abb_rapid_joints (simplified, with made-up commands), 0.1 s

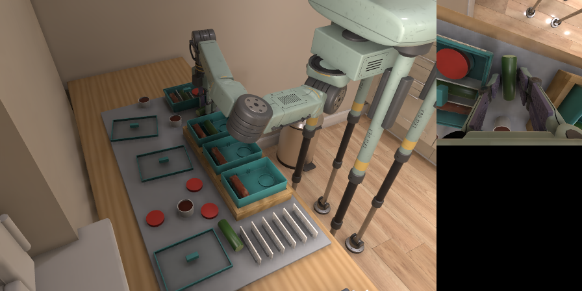R joints -23 102 75 121 72 96 61, 528 -252 36, 0 0 -100, -31 95 0, 36. Torso joints 573. Base. Camera 897 640 715, -31 -67 -67, -90 43 0
MoveAbsJ [-22.8,101.7,75.4,121.0,72.1,96.3,61.3], v10, fine, tool0;
g_MoveTo 35.7;
Set_torso [572.6];
Set_base [0.0,0.0,0.0];

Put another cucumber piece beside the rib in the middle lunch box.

MoveAbsJ [-22.8,101.4,75.7,121.3,72.5,96.0,61.2], v30, fine, tool0;
